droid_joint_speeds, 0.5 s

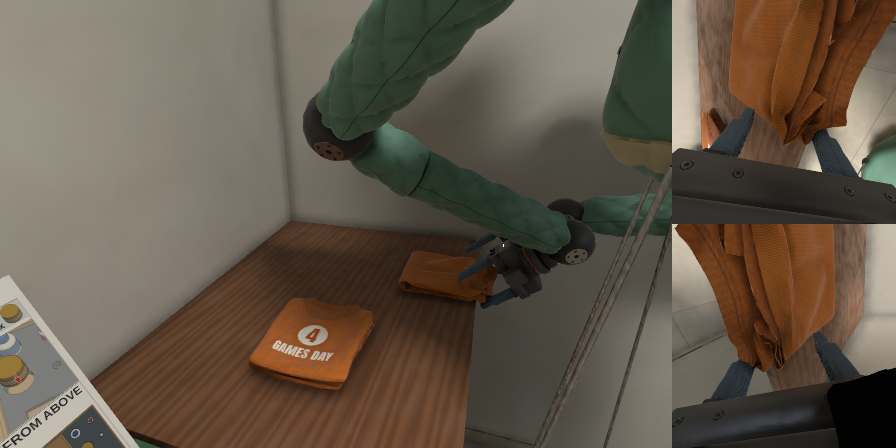R joints -29 35 -12 118 29 -29 -98, 478 -277 29, 69 38 -62, 54 31 78, 70. L joints 61 -8 -132 99 32 -110 69, 415 -148 28, 67 37 -65, -56 -31 -76, 70. Torso joints 943. Base. Camera 26 562 501, 71 -59 -38, -65 -76 -4

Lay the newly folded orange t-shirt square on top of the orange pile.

[0.03, -0.02, 0.00, 0.02, -0.01, -0.08, 0.03, 0.45, 0.02, 0.01, 0.01, 0.02, 0.01, -0.01, -0.01, 0.45, 0.000, 0.000, 0.000, 0.000]
